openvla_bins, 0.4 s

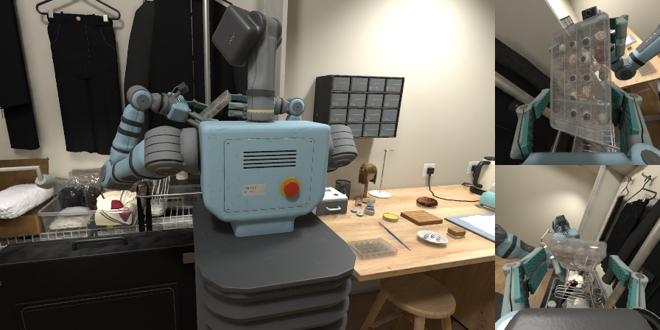R -62 -209 890, -98 -1 -19, -15 -56 82, 103. L -133 -169 910, 77 11 63, 37 73 -57, 87. Camera 755, 1 -97 -24

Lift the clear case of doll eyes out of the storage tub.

127 128 128 130 128 128 204 128 128 128 128 128 128 167
